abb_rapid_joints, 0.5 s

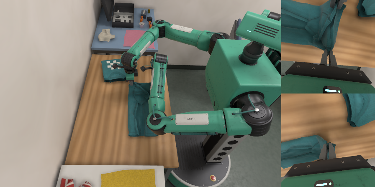R joints 80 40 -87 101 -97 95 61, 571 -200 110, -8 -9 -99, 0 -100 9, 7. L joints 67 -8 -79 95 61 -100 96, 430 -203 111, 10 -9 -99, 0 -100 9, 6. Torso joints 626. Base. Camera 570 647 999, -5 -65 -76, -100 2 5
T_ROB_R: MoveAbsJ [80.1,40.1,-86.7,100.7,-96.6,94.9,60.7], vmax, fine, tool0;
T_ROB_R: g_MoveTo 6.6;
T_ROB_L: MoveAbsJ [66.6,-7.7,-79.4,94.6,60.7,-100.0,95.8], vmax, fine, tool0;
T_ROB_L: g_MoveTo 6.2;
Set_torso [626.5];
Set_base [0.0,0.0,0.0];

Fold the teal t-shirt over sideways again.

T_ROB_R: MoveAbsJ [83.5,33.9,-84.9,99.8,-93.0,98.6,65.5], vmax, fine, tool0;
T_ROB_R: g_MoveTo 7.4;
T_ROB_L: MoveAbsJ [74.4,-0.5,-80.3,103.6,70.3,-99.2,100.1], vmax, fine, tool0;
T_ROB_L: g_MoveTo 7.5;
Set_torso [627.3];
Set_base [0.0,-0.1,0.0];
